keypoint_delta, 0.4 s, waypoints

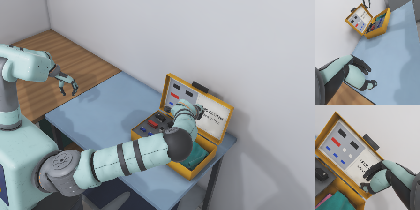R 205 918 985, 10 97 23, 63 -24 74, 14, tips 13 27 104, 18 53 105, 4 54 105. L -364 998 1215, 1 100 -8, -99 0 -16, 26, tips 13 -20 105, 18 -59 105, 4 -59 105. Base. Camera 1910, 4 65 76, 100 -6 0

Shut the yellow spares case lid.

R503446518481500510487498517t500497501i500501500m500500500 L500500501499501499499501499t500500500i500499500m500499500 B500500500
